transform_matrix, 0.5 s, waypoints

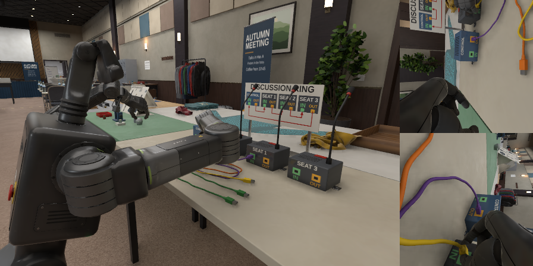R 707 137 42, 72 -4 -69, 2 100 -4, 1, tips 8 34 123, 17 56 125, 6 45 63, -10 44 55, -22 42 51. L 466 441 160, 30 60 -75, -89 45 0, 19, tips 15 -23 124, 16 -71 125, 6 -43 74, -10 -40 66, -22 -39 60. Base. Camera 15 -660 365, 58 77 -24, 80 -60 0
right matrix: -0.694 0.022 0.720 0.707 -0.011 0.999 -0.041 0.137 -0.720 -0.037 -0.693 0.042; gripper: 0.001; thumb: 0.008 0.034 0.123; index: 0.017 0.056 0.125; middle: 0.006 0.045 0.063; ring: -0.010 0.044 0.055; little: -0.022 0.042 0.051
left matrix: -0.334 -0.895 0.296 0.466 -0.667 0.446 0.597 0.441 -0.666 0.003 -0.746 0.160; gripper: 0.019; thumb: 0.015 -0.023 0.124; index: 0.016 -0.071 0.125; middle: 0.006 -0.043 0.074; ring: -0.010 -0.040 0.066; little: -0.022 -0.039 0.060
base: 0.000 0.000 0.000

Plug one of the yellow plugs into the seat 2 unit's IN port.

right matrix: -0.694 0.021 0.720 0.706 -0.012 0.999 -0.041 0.138 -0.720 -0.037 -0.693 0.043; gripper: 0.000; thumb: 0.017 0.047 0.120; index: 0.018 0.044 0.121; middle: 0.006 0.046 0.062; ring: -0.010 0.043 0.056; little: -0.021 0.042 0.051
left matrix: -0.343 -0.890 0.301 0.465 -0.667 0.456 0.589 0.441 -0.661 0.001 -0.750 0.160; index: 0.015 -0.071 0.125; middle: 0.006 -0.044 0.074; ring: -0.010 -0.040 0.065; little: -0.021 -0.039 0.059
base: 0.000 0.000 0.001
